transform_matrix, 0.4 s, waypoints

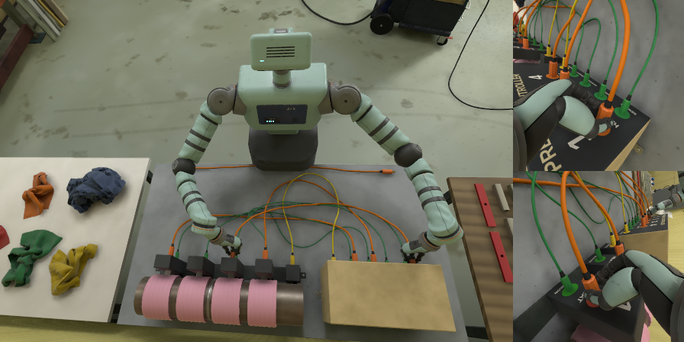R 579 -178 973, 46 -11 -88, -8 98 -16, 6, tips 15 26 104, 15 51 106, 6 38 53. L 578 470 971, 48 29 -83, 6 93 36, 5, tips 16 -27 103, 14 -52 106, 6 -38 52. Base. Camera 767 26 2059, -44 -11 -89, -6 99 -9
right matrix: -0.887 -0.078 0.455 0.579 -0.142 0.984 -0.107 -0.178 -0.440 -0.159 -0.884 0.973; gripper: 0.006; thumb: 0.015 0.026 0.104; index: 0.015 0.051 0.106; middle: 0.006 0.038 0.053
left matrix: -0.874 0.062 0.483 0.578 0.225 0.931 0.288 0.470 -0.431 0.360 -0.827 0.971; gripper: 0.005; thumb: 0.016 -0.027 0.103; index: 0.014 -0.052 0.106; middle: 0.006 -0.038 0.052
base: 0.000 0.000 0.000

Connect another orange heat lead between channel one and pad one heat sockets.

right matrix: -0.888 -0.071 0.453 0.585 -0.228 0.926 -0.302 -0.177 -0.398 -0.372 -0.839 0.972; gripper: 0.000; thumb: 0.014 0.051 0.094; index: 0.018 0.021 0.091
left matrix: -0.871 0.059 0.487 0.584 0.312 0.833 0.457 0.468 -0.378 0.550 -0.744 0.971; gripper: 0.000; thumb: 0.016 -0.052 0.092; index: 0.018 -0.022 0.090
